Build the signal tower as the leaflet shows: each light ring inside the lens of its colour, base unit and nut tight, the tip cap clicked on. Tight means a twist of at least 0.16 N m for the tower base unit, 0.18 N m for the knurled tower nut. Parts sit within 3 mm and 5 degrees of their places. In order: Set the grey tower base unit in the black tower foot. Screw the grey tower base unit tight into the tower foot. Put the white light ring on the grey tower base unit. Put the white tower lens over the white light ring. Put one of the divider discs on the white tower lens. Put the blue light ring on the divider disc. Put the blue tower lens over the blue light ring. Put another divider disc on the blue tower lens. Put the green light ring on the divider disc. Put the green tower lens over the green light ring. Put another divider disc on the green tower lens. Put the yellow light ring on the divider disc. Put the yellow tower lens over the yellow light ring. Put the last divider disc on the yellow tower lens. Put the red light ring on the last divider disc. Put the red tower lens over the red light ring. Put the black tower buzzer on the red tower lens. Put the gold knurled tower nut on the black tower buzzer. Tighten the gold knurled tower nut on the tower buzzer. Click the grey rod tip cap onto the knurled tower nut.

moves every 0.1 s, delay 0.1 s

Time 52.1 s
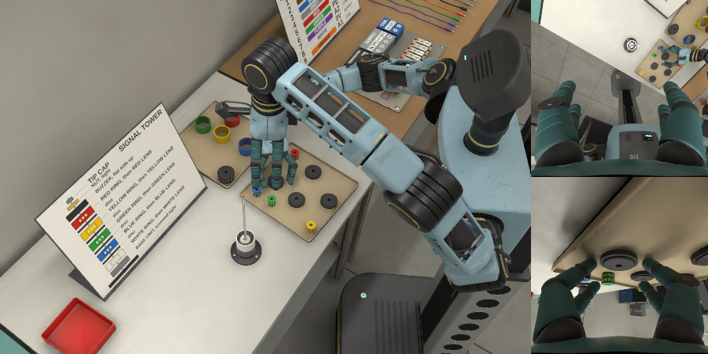C554 R509825481510577436599500515053t518467631i519536631m481533631r481467631e578770533 L503704409500600500508500600112t519566631i519434631m481434631r481566631e561676368

Rt500504499i500491499m500494499r500506499
hold
Rt500504500i500492499
Rt500504500i500492499m500497500r500503499
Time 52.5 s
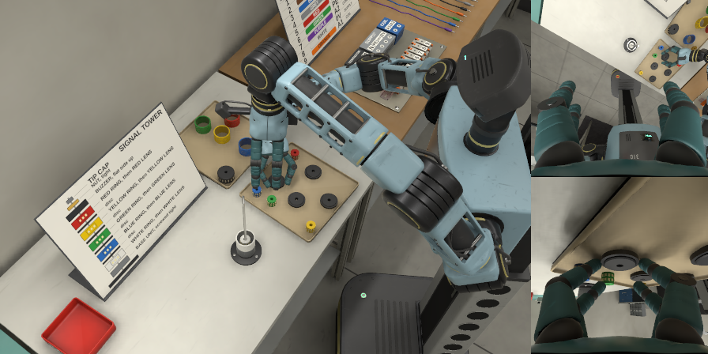C554 R509825481510577436599500515047t518470630i519533631m481526630r481473631e578770533 L503704409500600500508500600112t519566631i519434631m481434631r481566631e561676368

R500498499i500491499m500497500r500503499
R500487499t500504500
R500474499r500502500
R500457496t500505499
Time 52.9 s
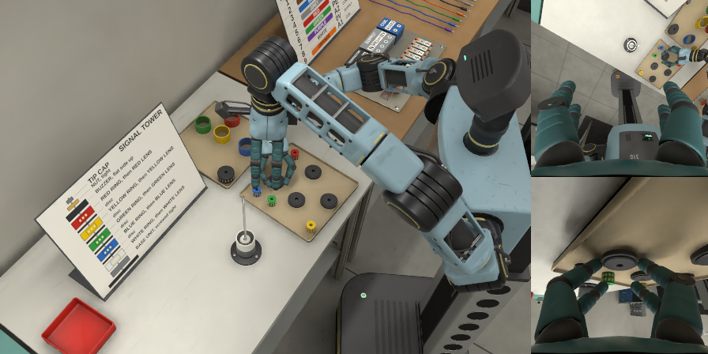C554 R509824480510577436599500515045t518470631i519531631m481524630r481476630e578769534 L502704409501600500508500600112t519566631i519434631m481434631r481566631e561676368

R498445490500501500500
R494438478500504500500
R488435466500506500500
R485435456500507500500
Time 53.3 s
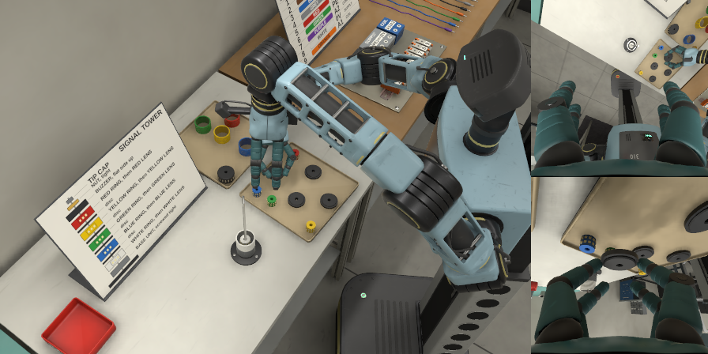C554 R508807477508577437599500512045t518470631i519531631m481523630r481477630e576765535 L503704409501600500508500600112t519566631i519434631m481434631r481566631e561676367

R483435450500508500500
R482435447499509500500
R482435447499509500500
R482435447499509500500
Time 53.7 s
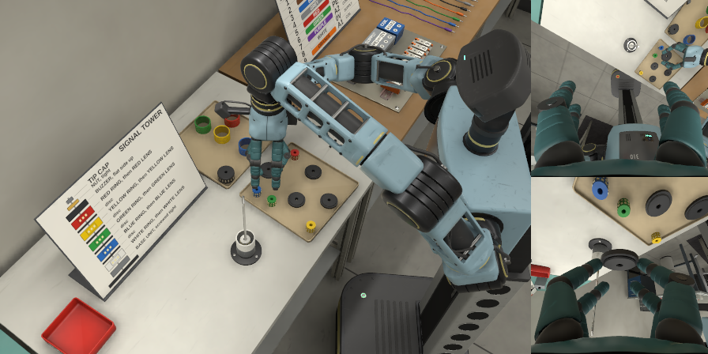C554 R502786462502577436600500503045t518470631i519531631m481523630r481477630e565760530 L502704409501600500508500600112t519566631i519434631m481434631r481566631e561676368

R482435447499509500500
R482437446500509500500
R482443446500508500500
R483457447500506501500
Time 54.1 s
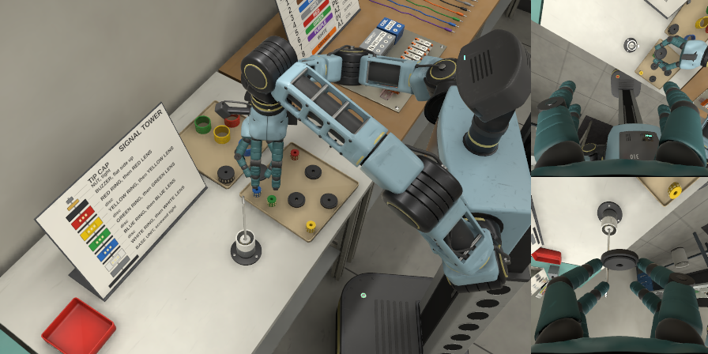C554 R495766445497577436600499494045t518470631i519531631m481523630r481477630e553752519 L502704409500600500508500600112t519566631i519434631m481434631r481566631e561675367

R484473450499504501500
R486488456
R488497464
R493501477
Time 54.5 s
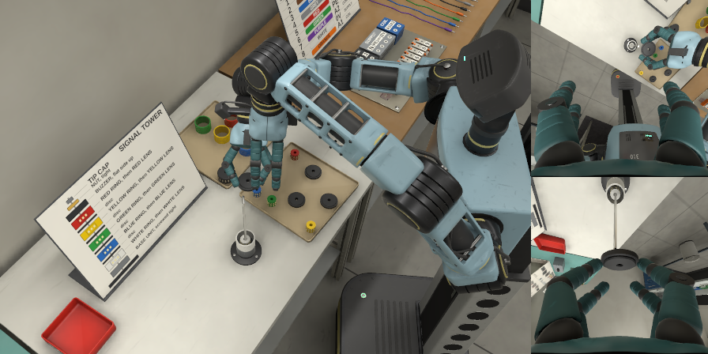C554 R490757429494577436599499490045t518470631i519531631m481523630r481477630e546747507 L502704409500600500508500600112t519566631i519434631m481434631r481566631e561675367

R497502488500501501500
hold
R501500500
hold
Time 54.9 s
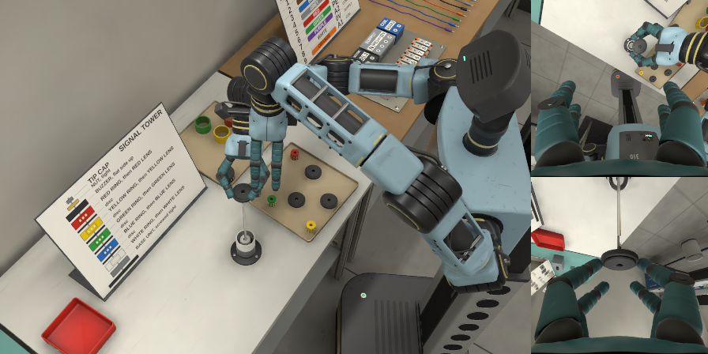C554 R488758425493577436599500489045t518470631i519531631m481523630r481477630e545747505 L502704409501600500508500600112t519566631i519434631m481434631r481566631e561675367

hold
R501504500
R501509500
R501516500
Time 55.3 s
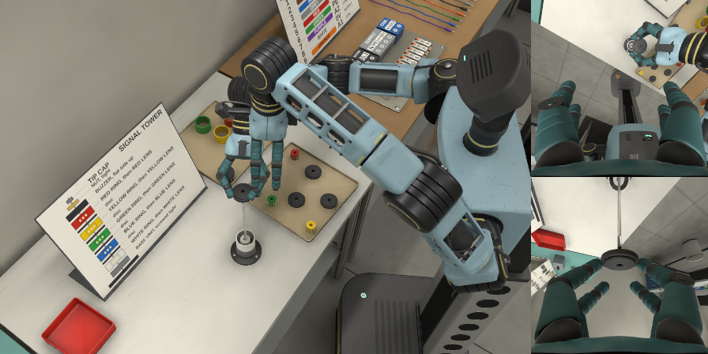C554 R488758425493577436599500489045t518470631i519531631m481523630r481477630e545747505 L502704409501600500508500600112t519566631i519434631m481434631r481566631e561675367

R501522500
R501535500
R501548500
R501559500
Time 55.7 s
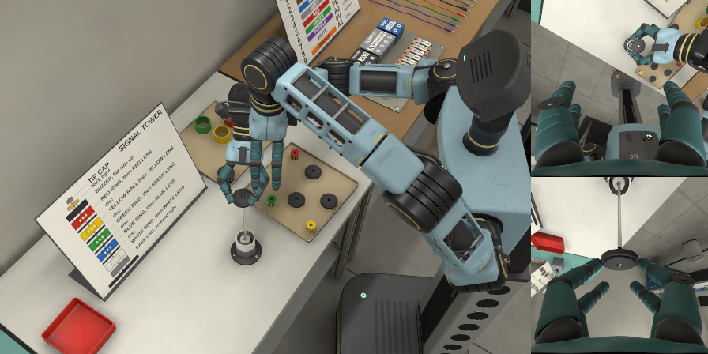C554 R488766425493577436599500489045t518470631i519531631m481523630r481477630e547752506 L503704409501600500508500600112t519566631i519434631m481434631r481566631e561675367

R501564501
R502567501
R502568500e513531497
R502566500
